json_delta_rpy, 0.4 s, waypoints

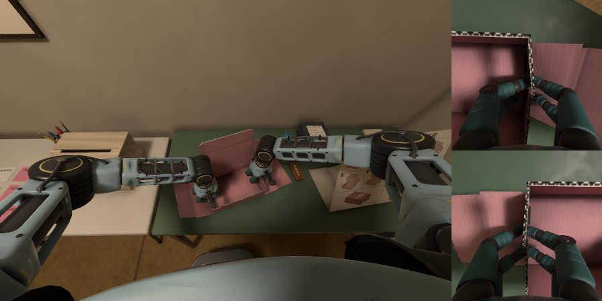R 427 -192 27, 0 0 -100, -24 97 0, 0, tips 19 -11 132, 19 5 126, -19 7 126, -19 -7 126. L 376 28 30, 0 0 -100, -24 97 0, 0, tips 17 13 130, 19 0 123, -19 -23 131, -19 22 131. Base. Head -8 55. Camera 124 -11 702, 57 -8 -82, -14 -99 0

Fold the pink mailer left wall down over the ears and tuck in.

{"right": {"position": {"x": 0.0, "y": 0.0, "z": -1.8}, "rotation": {"roll": -0.1, "pitch": 0.3, "yaw": 0.0}, "thumb": {"thumb_x": -1.0, "thumb_y": 5.6, "thumb_z": -2.6}, "index": {"index_x": 0.0, "index_y": -10.8, "index_z": -5.0}, "middle": {"middle_x": 0.0, "middle_y": -12.6, "middle_z": -6.5}, "ring": {"ring_x": 0.0, "ring_y": 12.4, "ring_z": -6.4}}, "left": {"position": {"x": 0.1, "y": 0.7, "z": -1.8}, "rotation": {"roll": -0.1, "pitch": -0.2, "yaw": -0.1}, "thumb": {"thumb_x": -0.4, "thumb_y": -16.0, "thumb_z": -5.3}, "index": {"index_x": 0.0, "index_y": 12.3, "index_z": -7.9}, "middle": {"middle_x": 0.0, "middle_y": -0.9, "middle_z": 0.7}, "ring": {"ring_x": 0.0, "ring_y": 1.3, "ring_z": 0.4}}, "base": {"forward": 0.1, "left": 0.0, "turn_left": 0.0}, "head": {"pan": 0.1, "tilt": 0.0}}
